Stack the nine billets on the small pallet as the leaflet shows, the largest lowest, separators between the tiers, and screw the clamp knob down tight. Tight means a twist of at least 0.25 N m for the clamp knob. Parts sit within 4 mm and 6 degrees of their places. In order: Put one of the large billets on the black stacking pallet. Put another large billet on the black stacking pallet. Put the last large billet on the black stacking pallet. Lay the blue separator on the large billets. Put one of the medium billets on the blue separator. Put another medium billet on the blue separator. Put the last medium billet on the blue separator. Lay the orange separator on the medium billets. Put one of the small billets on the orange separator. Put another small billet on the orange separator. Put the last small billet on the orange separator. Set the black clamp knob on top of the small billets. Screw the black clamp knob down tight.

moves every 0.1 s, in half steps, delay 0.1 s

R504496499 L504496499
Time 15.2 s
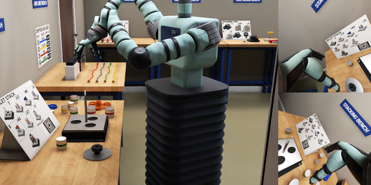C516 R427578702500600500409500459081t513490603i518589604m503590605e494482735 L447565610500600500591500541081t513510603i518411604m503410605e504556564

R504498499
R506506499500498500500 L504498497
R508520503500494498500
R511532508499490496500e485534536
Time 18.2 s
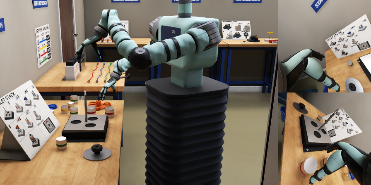C516 R458643715500600500423500436081t513490603i518589604m503590605e530572770 L447565610500600500591500541081t513510603i518411604m503410605e504556564

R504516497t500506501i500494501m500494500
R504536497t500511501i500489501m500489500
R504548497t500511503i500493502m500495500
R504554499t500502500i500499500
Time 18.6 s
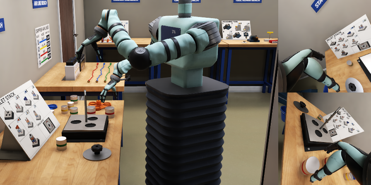C516 R458647715500600500423500436076t513495604i518583606m503584605e531575768 L447565610500600500591500541081t513510603i518411604m503410605e504556564

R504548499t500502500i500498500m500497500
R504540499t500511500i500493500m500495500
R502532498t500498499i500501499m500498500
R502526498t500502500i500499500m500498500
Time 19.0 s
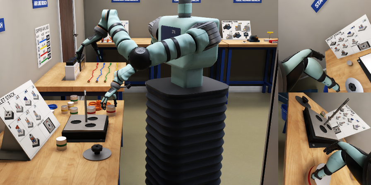C516 R458659715500600500423500436066t513500605i518578606m503580605e530580765 L447565610500600500591500541081t513510603i518411604m503410605e504556564

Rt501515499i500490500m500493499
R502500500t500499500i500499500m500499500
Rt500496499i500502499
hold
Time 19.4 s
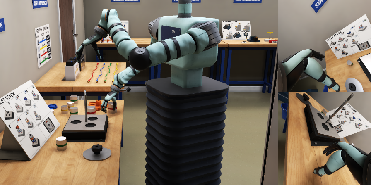C516 R458663715500600500423500436051t513510605i518572606m504575605e529582764 L447565610500600500591500541081t513510603i518411604m503410605e504556564

R504492499
R502470500
R503444504
R506430525e508448531
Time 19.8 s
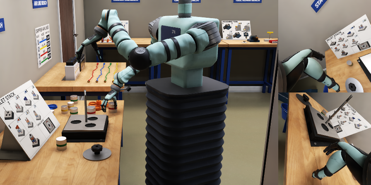C516 R458660715500600500423500436064t513501604i518578605m503578605e530581765 L447565610500600500591500541081t513510603i518411604m503410605e504556564

R508430553t500498500i500502500m500502500
R508440570
R509456576
R510478567
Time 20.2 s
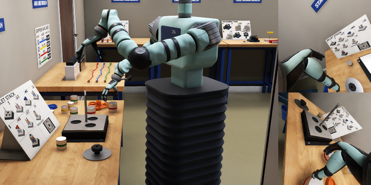C516 R459646726500600500423500436067t513499604i518579605m503579605e530564773 L447565610500600500591500541081t513510603i518411604m503410605e504556564

R508498553
R504516530
R501522508
R502512500
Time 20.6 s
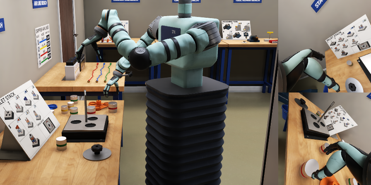C516 R460646737500600500423500436068t513499604i518579605m503580605e526553776 L447565610500600500591500541081t513510603i518411604m503410605e504556564

R504502499
hold
hold
R503520504
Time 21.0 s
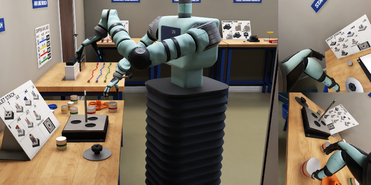C516 R460648737500600500423500436068t513499604i518579605m503580605e526555776 L447565610500600500591500541081t513510603i518411604m503410605e504556564

R505542509500502500500
R505550507
R504548501
R502540500
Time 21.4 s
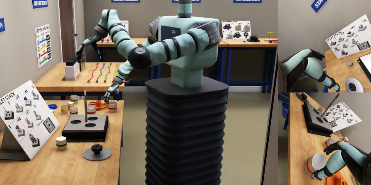C516 R461657739500600500422500437068t513499604i518579605m503580605e528563774 L447565610500600500591500541081t513510603i518411604m503410605e504556564

R502528500
R504512497
hold
hold
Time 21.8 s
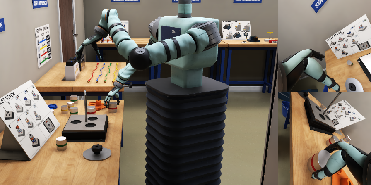C516 R461663739500600500422500437068t513499604i518579605m503580605e529570771 L447565610500600500591500541081t513510603i518411604m503410605e504556564

hold
Rt500507500i500493500m500495500
Rt500512500i500487500m500489500
Rt500513500i500487500m500488500
Rt500510500i500494500m500489500
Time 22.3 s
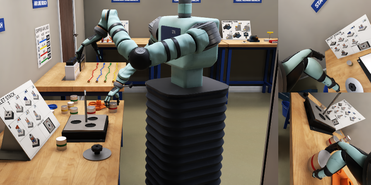C516 R461663739500600500422500437053t513506604i518571605m503573605e529570771 L447565610500600500591500541081t513510603i518411604m503410605e504556564

Rt500501500i500499500m500501500
Rt500508500i500495500m500499499
R502498500t501514499i500491500m500497499
Rt501518498i499488499m500494499
hold
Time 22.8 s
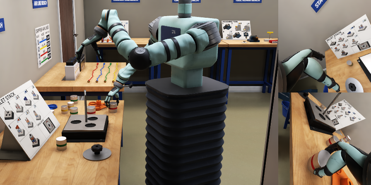C516 R461663739500600500422500437051t513507604i518570605m503571605e529570771 L447565610500600500591500541081t513510603i518411604m503410605e504556564

Rt501518498i499487499m500494499
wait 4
R500482498
R493456495
R482438476
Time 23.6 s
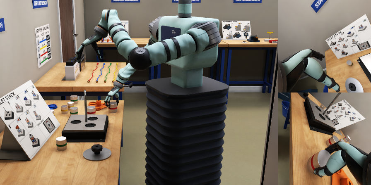C516 R461662739500600500422500437050t513508604i518570605m503570605e528569771 L447565610500600500591500541081t513510603i518411604m503410605e504556564

R468432446e469470508
R464440420500498500500e487514494
R472452405
R484460399
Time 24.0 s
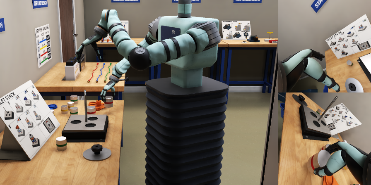C516 R453649726500600500423501436049t513508604i518570606m503570605e523567772 L446565610500600500591500541081t513510603i518411604m503410605e504556564

R489468396
R495472394
R499476393
R501480393
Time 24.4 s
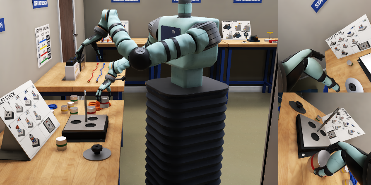C516 R451643703500600501423501437049t513508604i518570606m503570605e520582764 L447565610500600500591500541081t513510603i518411604m503410605e504556564

R503482393e475570441
R503484393
R503486391
R499486391
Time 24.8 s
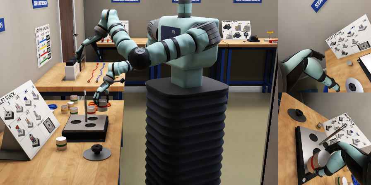C516 R451641682500600500423501437049t513508604i518570606m503570605e515593753 L447565610500600500591500541081t513510603i518411604m503410605e504556564

R493488394
R484492399
R469498409
R458508435
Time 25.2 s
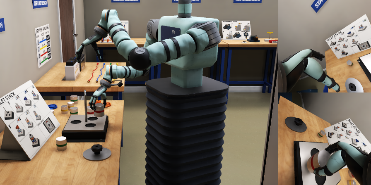C516 R447640656500600500423501437049t513508604i518570606m503570605e503605730 L447565610500600500591500541081t513510603i518411604m503410605e504556564

R455520470
R465528493t500518498
R484528502
R499520504
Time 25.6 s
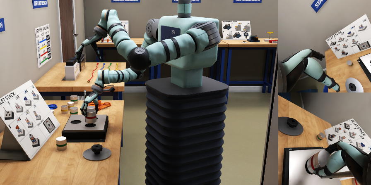C516 R439645649501600500423501436049t513508604i518570606m503570605e498605725 L446565610500600500591500541081t513510603i518411604m503410605e504556564

hold
hold
hold
hold
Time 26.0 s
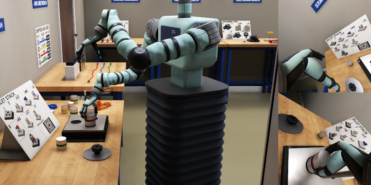C516 R439648649500600500423500436049t512508604i518570606m503570605e499606724 L447565610500600500591500541081t513510603i518411604m503410605e504556564

R502498500
R502504500
R504510499
R504514499
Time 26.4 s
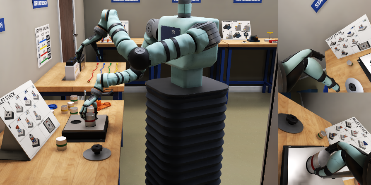C516 R438649649500600500423500437049t512508604i518570606m503570605e499606724 L446565610500600500591500541081t513510603i518411604m503410605e504556564

R504506497
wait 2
R502498500t501514499i500491499m501496500
Rt500505500i500497500m500499500
Rt500499500i500501500m500501500
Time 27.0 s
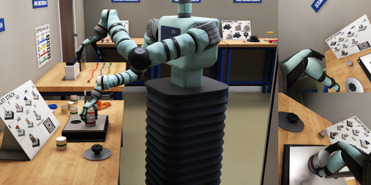C516 R439652649500600500423500436050t512507604i518570605m503570605e500606724 L447565610500600500591500541081t513510603i518411604m503410605e504556564

Rt500499500i500501500m500501500
Rt500498500i500502500m500502500
Rt500498500i500502500m500503500
Rt500494500i500506500m500506500
Ri500506500m500506500
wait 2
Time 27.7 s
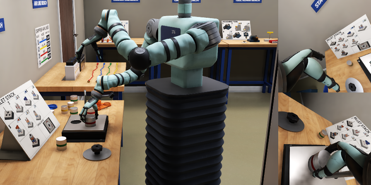C516 R439652649500600500423500436063t512501605i518577606m503577605e500606724 L447565610500600500591500541081t513510603i518411604m503410605e504556564

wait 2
R502492500
R502468500
R502440500
R502414500500502500500
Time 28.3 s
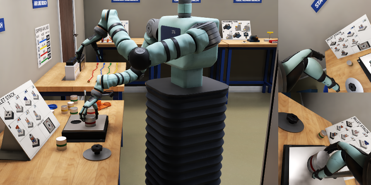C516 R438649649500600500423500437066t512500605i518578606m503578605e499606724 L447565610500600500591500541081t513510603i518411604m503410605e504556564

R499398504500504500500
R492396515500504500500
R482400529500504500500t501499500i500502500m500502500
R471420553502504500500
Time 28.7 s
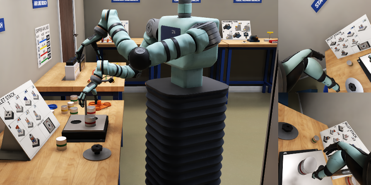C516 R437629651500600499421499438066t512500605i518578606m503579605e495603726 L447565610500600500591500541081t513510603i518411604m503410605e504556564

R462446574502506500500
R462472590500506500500e503474552
R468494600500506500500e520478556
R476510602500506500500e532480556
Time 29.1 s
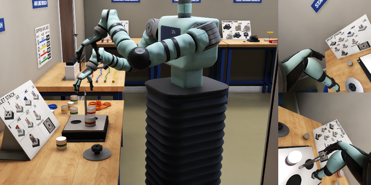C516 R429617667500600500419500441069t513499604i518580606m503580605e491597735 L446565610500600500591500541081t513510603i518411604m503410605e504556564

R484522601502508500500e540484551
R492532600502508500500e547490544
R500538597500506502500
R507544594500506502500
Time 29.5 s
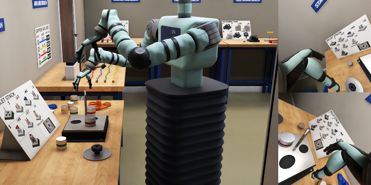C516 R425623692500600499416500446069t513499604i518580606m503580605e503593749 L447565610500600500591500541081t513510603i518411604m503410605e504556564

R511550591502506500500
R516554583502506500500
R518556570e545506506
R518554552502504500500
